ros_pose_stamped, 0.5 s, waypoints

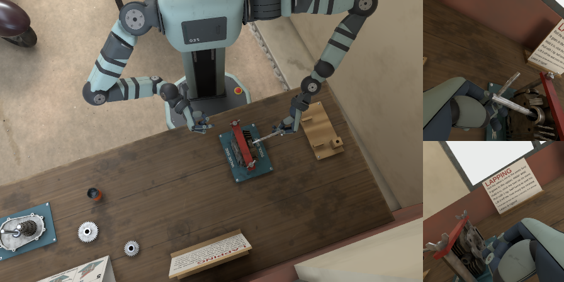R 377 -14 101, 28 94 -17, 96 -29 -1, 0, tips 17 37 67, 15 40 104, 5 37 62, -8 34 55. L 436 205 115, 18 -94 -29, -80 -32 52, 0, tips 13 -51 97, 19 -37 103, 4 -26 96, -9 -37 46. Base. Camera 834 -45 1335, -31 2 -95, 13 99 -2
right_pose: {position: {x: 0.3773, y: -0.0136, z: 0.1010}, orientation: {x: -0.616, y: -0.454, z: -0.514, w: 0.389}}
right_gripper: {position: 0.0000}
right_thumb: {thumb_x: 0.0174, thumb_y: 0.0372, thumb_z: 0.0673}
right_index: {index_x: 0.0147, index_y: 0.0401, index_z: 0.1042}
right_middle: {middle_x: 0.0051, middle_y: 0.0368, middle_z: 0.0621}
right_ring: {ring_x: -0.0081, ring_y: 0.0341, ring_z: 0.0553}
left_pose: {position: {x: 0.4360, y: 0.2045, z: 0.1148}, orientation: {x: 0.740, y: -0.316, z: 0.334, w: 0.492}}
left_gripper: {position: 0.0000}
left_thumb: {thumb_x: 0.0126, thumb_y: -0.0514, thumb_z: 0.0971}
left_index: {index_x: 0.0187, index_y: -0.0367, index_z: 0.1031}
left_middle: {middle_x: 0.0036, middle_y: -0.0255, middle_z: 0.0955}
left_ring: {ring_x: -0.0086, ring_y: -0.0367, ring_z: 0.0461}
base: {forward: 0.0000, left: 0.0000, turn_left: 0.000}

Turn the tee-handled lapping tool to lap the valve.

right_pose: {position: {x: 0.3778, y: -0.0140, z: 0.1007}, orientation: {x: -0.616, y: -0.453, z: -0.514, w: 0.389}}
right_thumb: {thumb_x: 0.0178, thumb_y: 0.0370, thumb_z: 0.0675}
right_index: {index_x: 0.0149, index_y: 0.0395, index_z: 0.1040}
right_middle: {middle_x: 0.0052, middle_y: 0.0368, middle_z: 0.0620}
right_ring: {ring_x: -0.0081, ring_y: 0.0341, ring_z: 0.0552}
left_pose: {position: {x: 0.4344, y: 0.2057, z: 0.1278}, orientation: {x: 0.792, y: 0.136, z: 0.016, w: 0.595}}
left_thumb: {thumb_x: 0.0196, thumb_y: -0.0716, thumb_z: 0.0819}
left_index: {index_x: 0.0135, index_y: -0.0209, index_z: 0.0930}
left_middle: {middle_x: 0.0033, middle_y: -0.0234, middle_z: 0.0938}
left_ring: {ring_x: -0.0085, ring_y: -0.0363, ring_z: 0.0467}
base: {forward: 0.0001, left: -0.0001, turn_left: 0.000}
